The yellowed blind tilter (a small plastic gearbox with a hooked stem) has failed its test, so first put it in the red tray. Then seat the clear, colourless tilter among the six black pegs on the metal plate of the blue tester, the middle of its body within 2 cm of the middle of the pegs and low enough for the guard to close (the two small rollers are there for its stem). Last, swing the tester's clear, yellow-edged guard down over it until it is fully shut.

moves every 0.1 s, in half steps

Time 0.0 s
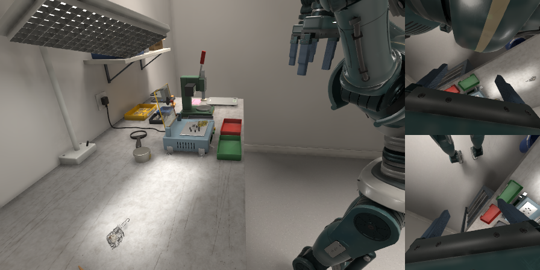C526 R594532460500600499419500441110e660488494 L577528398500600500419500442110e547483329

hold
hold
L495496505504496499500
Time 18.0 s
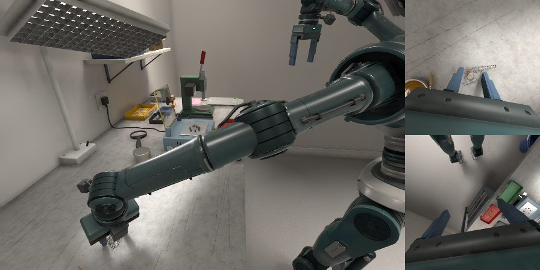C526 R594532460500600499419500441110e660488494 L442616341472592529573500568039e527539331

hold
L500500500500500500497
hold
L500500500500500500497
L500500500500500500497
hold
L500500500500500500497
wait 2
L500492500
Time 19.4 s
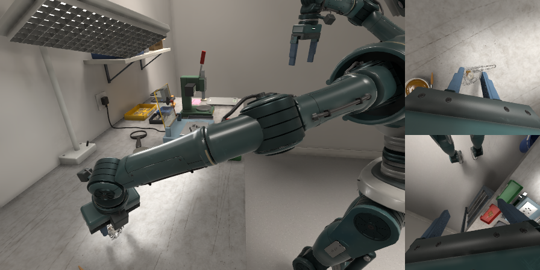C526 R594532460500600499419500441110e660488494 L442610343472591529572500569038e529533326

L529444579500494500500
L534448594500492500500
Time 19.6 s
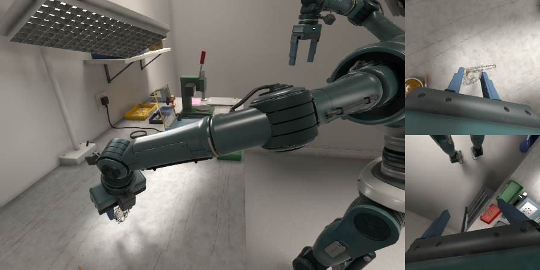C526 R594532460500600499419500441110e660488494 L446602353471591529571500571038e532529322

L537454602500492500500
L540462607500492498500
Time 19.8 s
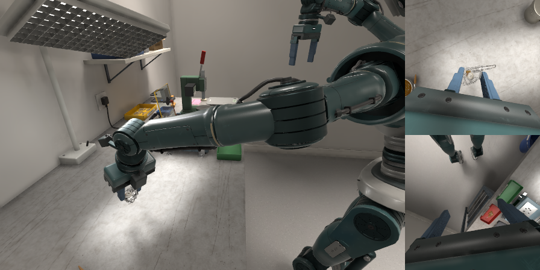C526 R594532460500600499419500441110e660488494 L450597364470591528569500573038e533527320

L540468609500492498500
L539474614500492500500
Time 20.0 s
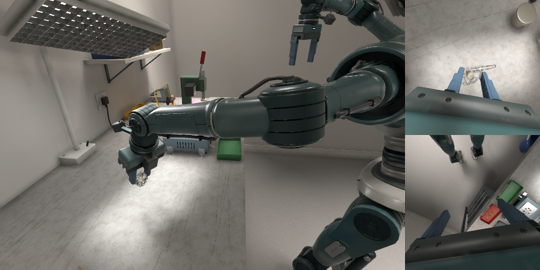C526 R594532460500600499419500441110e660488494 L455593376470592527567500575038e532528321

L541478613500492500500
L541480613500492500500
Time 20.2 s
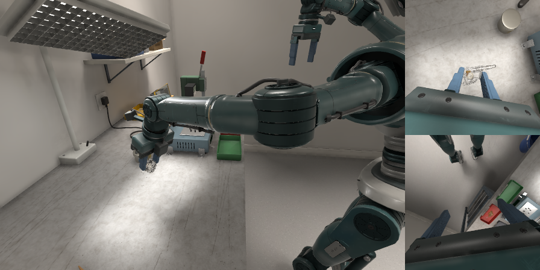C526 R594532460500600499419500441110e660488494 L459591389469592526565500576038e530530324

L541482613500492500500
L541486613500492500500
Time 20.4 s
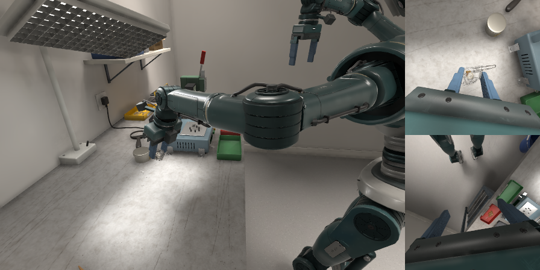C526 R594532460500600499419500441110e660488494 L464589401468592525562500578038e527533329

L540488611500492500500e467524565
L541490613500492500500
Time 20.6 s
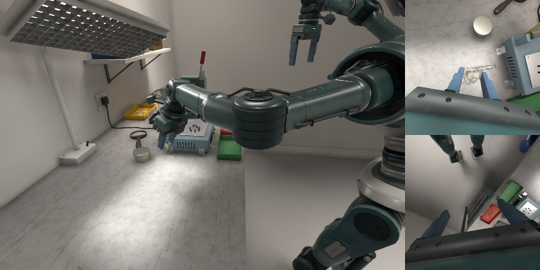C526 R594532460500600499419500441110e660488494 L468588413468592524560500580038e524536336

L541490615500492500500
L543496615500492500500
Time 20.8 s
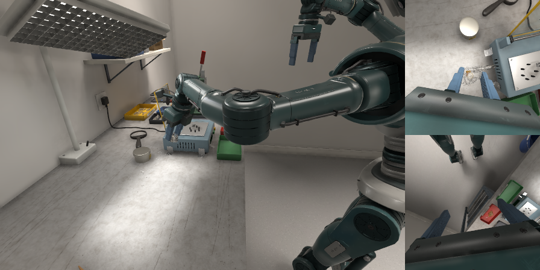C526 R594532460500600499419500441110e660488494 L473587426467592523558500582038e521538345

L541496613500494500500
L540496609500494500500
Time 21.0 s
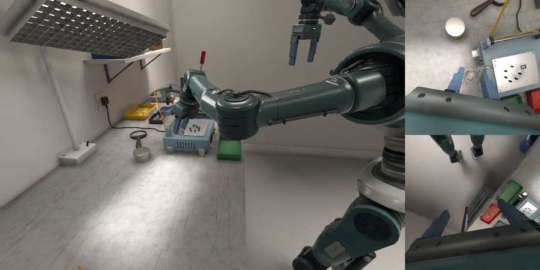C526 R594532460500600499419500441110e660488494 L477586439467592522555500583038e519541355

L539498605502492502500
L536500596502494502500
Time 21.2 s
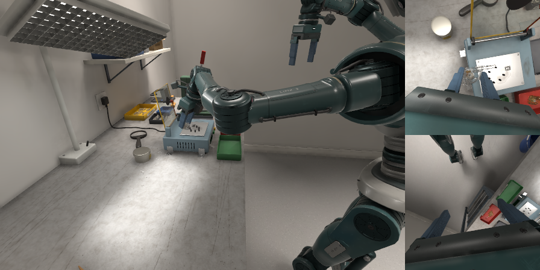C526 R594532460500600499419500441110e660488494 L482586450466591522553500585038e518543366

L530504583500496500500
L523512563500496500500
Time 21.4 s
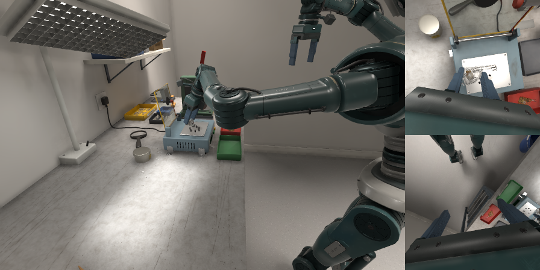C526 R594532460500600499419500441110e660488494 L485586460465591521552500586038e518544375

L516516544
L507516523
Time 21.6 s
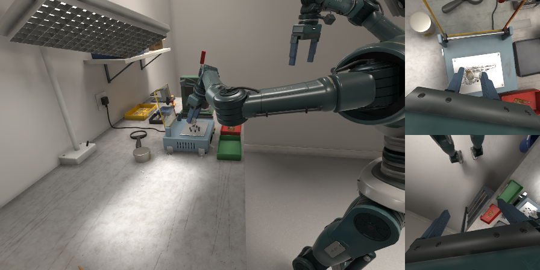C526 R594532460500600499419500441110e660488494 L487588465465591521550500586038e519545380

L503514508
L500510502
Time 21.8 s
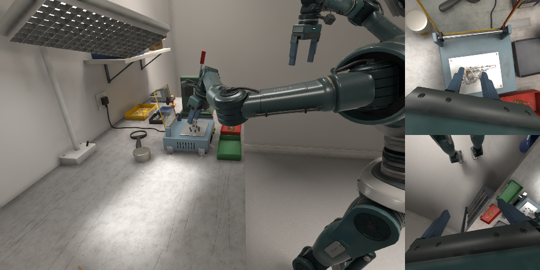C526 R594532460500600499419500441110e660488494 L487589466465591521550500586038e520545381

hold
L500502500
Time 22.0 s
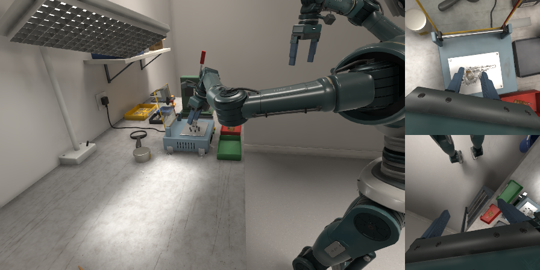C526 R594532460500600499419500441110e660488494 L487590466465591521550500586038e520545381

hold
L500500498500498500500
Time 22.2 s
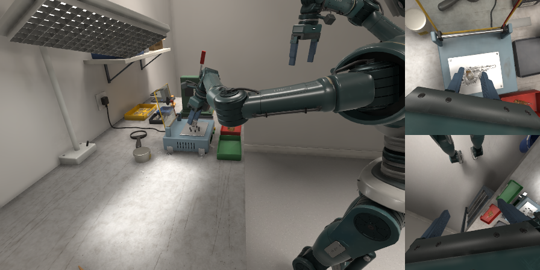C526 R594532460500600499419500441110e660488494 L487590466465591521550500586038e520546381

hold
hold
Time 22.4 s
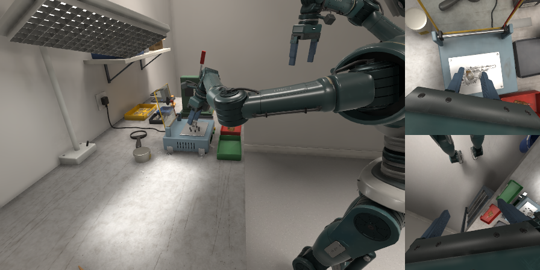C526 R594532460500600499419500441110e660488494 L487590466465591520550500587038e520546381

L502504500
L504508499500502500500e499498496
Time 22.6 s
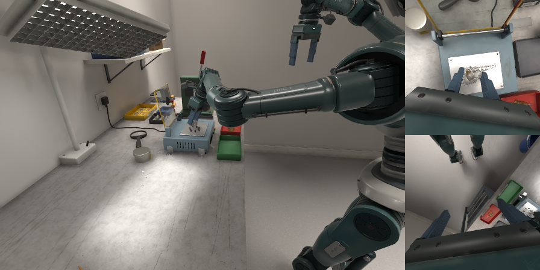C526 R594532460500600499419500441110e660488494 L488590466465591521550500587038e520546381

L504514497e499500494
L504518497e499502496
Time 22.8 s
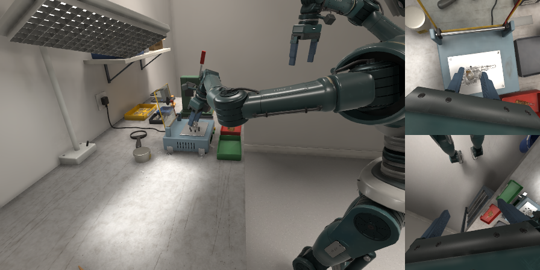C526 R594532460500600499419500441110e660488494 L488592466465591521551500586038e520545381

L502520498
L500516500
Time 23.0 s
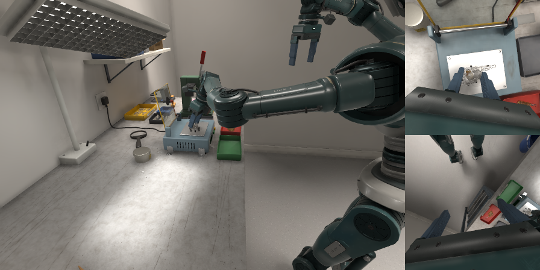C526 R594532460500600499419500441110e660488494 L488594466465591521551500586039e520546380

L500512500
L500510500
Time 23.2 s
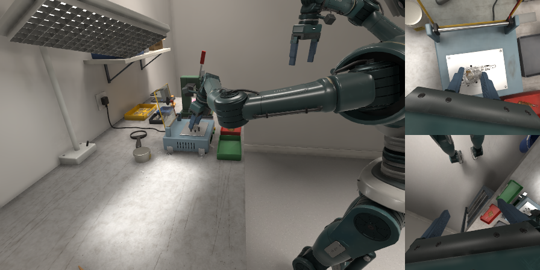C526 R594532460500600499419500441110e660488494 L488595466465591521551500586038e520546380

hold
hold
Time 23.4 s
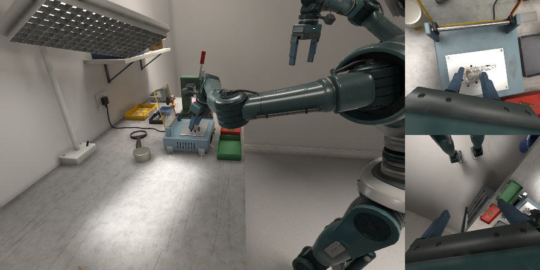C526 R594532460500600499419500441110e660488494 L488596466465591521551500586038e520547380

hold
L500500500500500500510
hold
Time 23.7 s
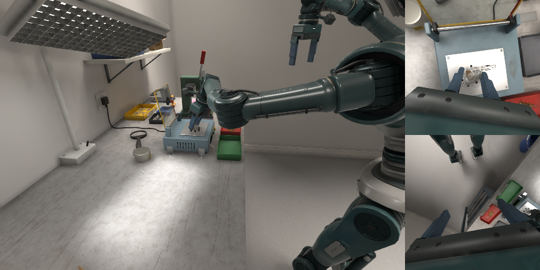C526 R594532460500600499419500441110e660488494 L488596466465591521551500586040e520547380

hold
L500500500
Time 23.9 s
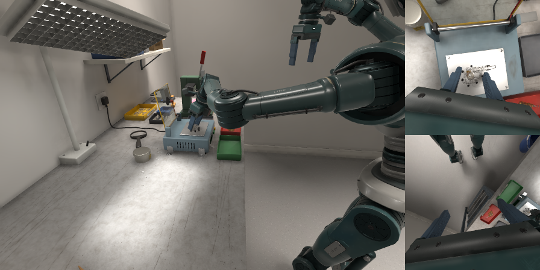C526 R594532460500600499419500441110e660488494 L488596466465591521551500586048e520547380

L500496500
L500490500
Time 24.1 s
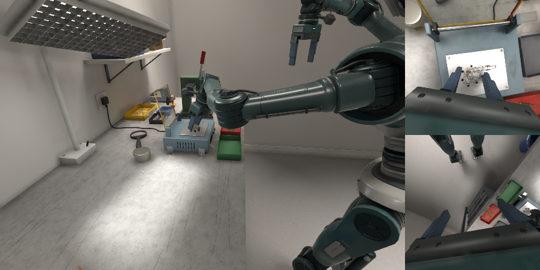C526 R594532460500600499419500441110e660488494 L488596466465591521551500586048e520547380

L500482500
L500474500
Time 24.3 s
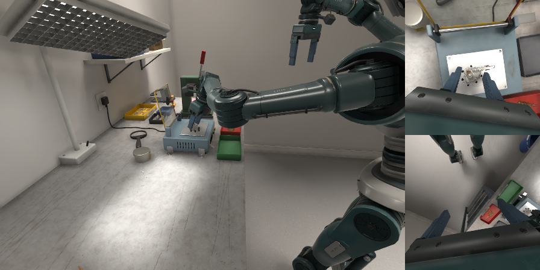C526 R594532460500600499419500441110e660488494 L488594466465591521551500586048e520546380

L500468500
L500466500
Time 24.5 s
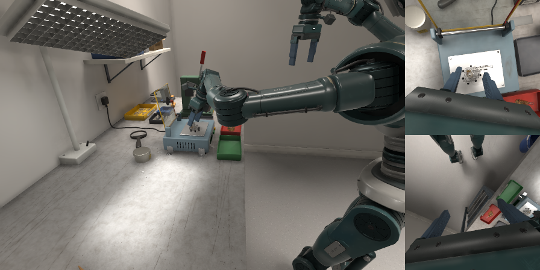C526 R594532460500600499419500441110e660488494 L488591466465591521551500586048e519545380

L500470500
L500478500
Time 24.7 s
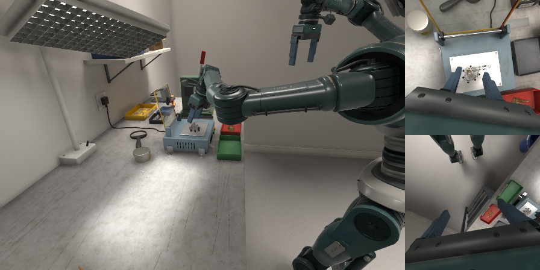C526 R594532460500600499419500441110e660488494 L488587465465591521551500586048e519543380

L500488500
hold
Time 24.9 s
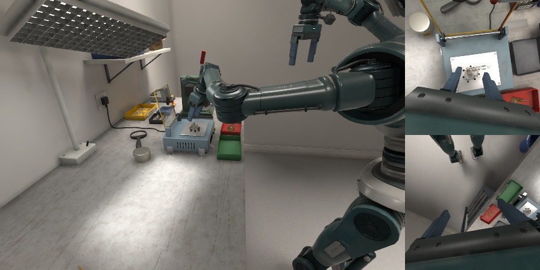C526 R594532460500600499419500441110e660488494 L488586465465591521551500586048e519543380

hold
L500500502
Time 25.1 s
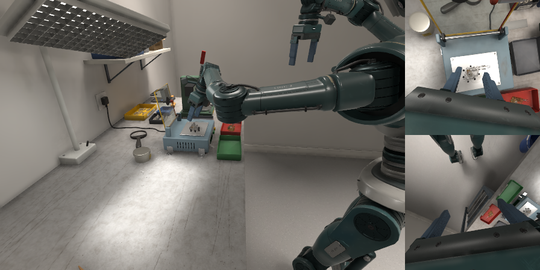C526 R594532460500600499419500441110e660488494 L488586465465591521551500586048e519543380

hold
L498496500498504502481
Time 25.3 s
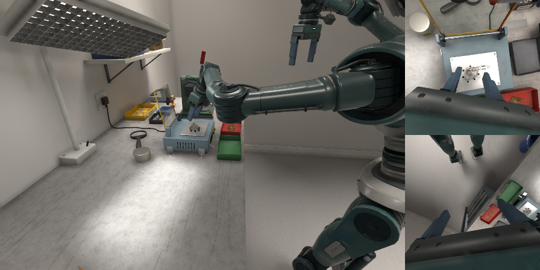C526 R594532460500600499419500441110e660488494 L488585466465591521551500586048e519543381

L492488501495510505500
L484474502489518510500
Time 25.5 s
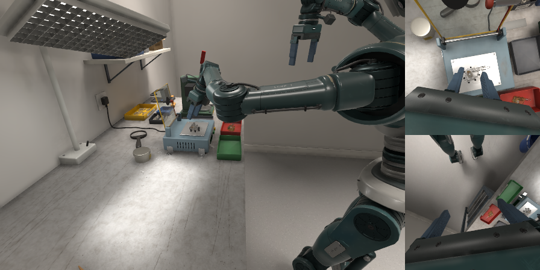C526 R594532460500600499419500441110e660488494 L487584466464591520555503583034e519542381

L475462506484530512500
L469452507480538515500
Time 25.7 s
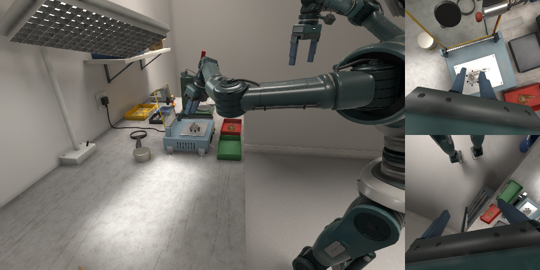C526 R594532460500600499419500441110e660488494 L484579467461590519565512575029e519540383

L465448507476540518500
L465446509475542520500
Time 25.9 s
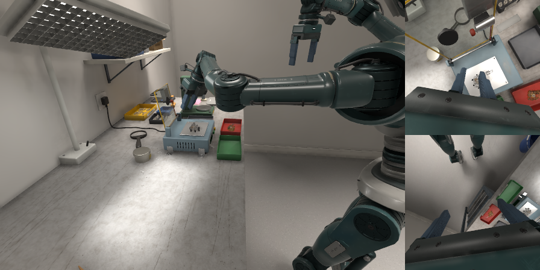C526 R594532460500600499419500441110e660488494 L480573467458589517574524563029e519537385

L463446509474542518500
L463446507474542518500
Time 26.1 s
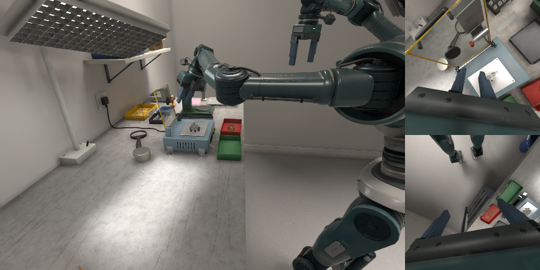C526 R594532460500600499419500441110e660488494 L476567468454588515581534548029e520533388

L463446507472542518500
L463448509472540516500
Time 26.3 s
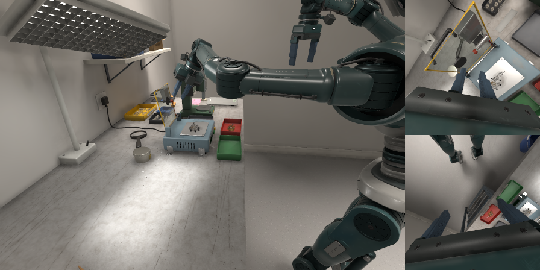C526 R594532460500600499419500441110e660488494 L472561469450586513584544530029e521530391

L461448510470540516500
L459454510470540516500
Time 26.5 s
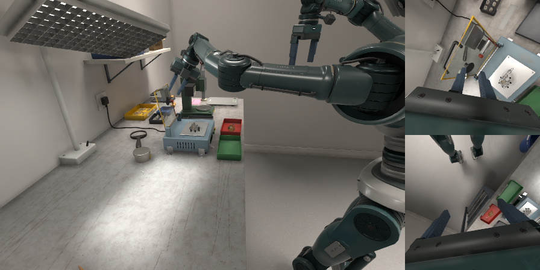C526 R594532460500600499419500441110e660488494 L467556470447584511584552512029e522526394

L457460510472536514500
L459478508477528511500
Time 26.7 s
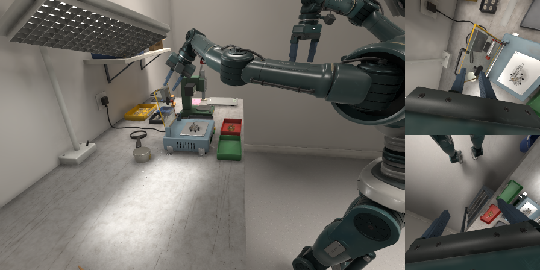C526 R594532460500600499419500441110e660488494 L463552471444582510582557497029e524523398

L463498507485520508500
L469516507490512503500
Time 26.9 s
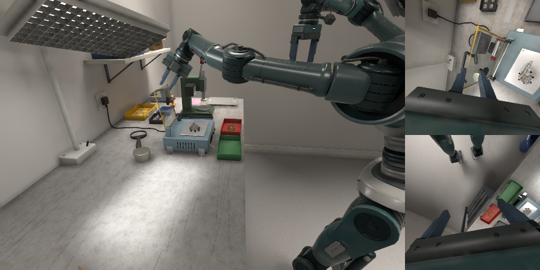C526 R594532460500600499419500441110e660488494 L459553472442581509580558488029e525522402

L475526506
L480526505
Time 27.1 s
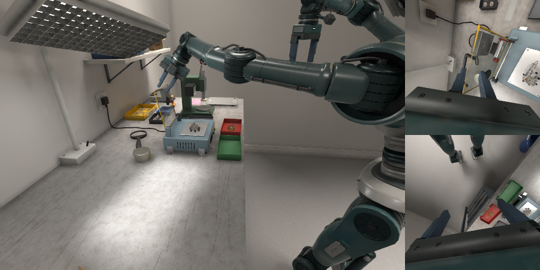C526 R594532460500600499419500441110e660488494 L456556473442581509580558487029e527523405

L486520502
L492512501
